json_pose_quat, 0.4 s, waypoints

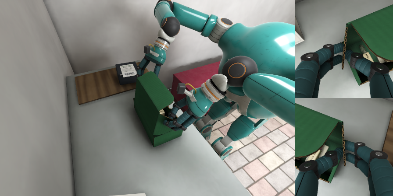R 575 -118 155, 59 21 -78, 41 -91 7, 0, tips 0 -7 145, 12 8 147, -12 8 146. L 578 112 152, 57 -22 -79, -43 -90 -7, 0, tips 0 8 145, 12 -7 147, -12 -8 146. Base. Camera 755 340 530, -29 -66 -70, -92 40 0
{"right": {"position": [0.575, -0.118, 0.155], "rotation": [0.037, -0.919, -0.212, -0.330], "gripper": 0.000, "thumb": [0.000, -0.007, 0.145], "index": [0.012, 0.008, 0.147], "middle": [-0.012, 0.008, 0.146]}, "left": {"position": [0.578, 0.112, 0.152], "rotation": [0.040, 0.919, -0.223, 0.322], "gripper": 0.000, "thumb": [0.000, 0.008, 0.145], "index": [0.012, -0.007, 0.147], "middle": [-0.012, -0.008, 0.146]}, "base": [0.000, 0.000, 0.000]}

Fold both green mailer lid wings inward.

{"right": {"position": [0.571, -0.101, 0.153], "rotation": [-0.012, -0.940, -0.026, -0.339], "thumb": [0.000, 0.000, 0.141], "index": [0.012, 0.000, 0.144], "middle": [-0.012, 0.001, 0.143]}, "left": {"position": [0.574, 0.095, 0.150], "rotation": [-0.011, 0.942, -0.039, 0.334], "thumb": [0.000, 0.000, 0.141], "index": [0.012, 0.001, 0.143], "middle": [-0.012, 0.001, 0.143]}}
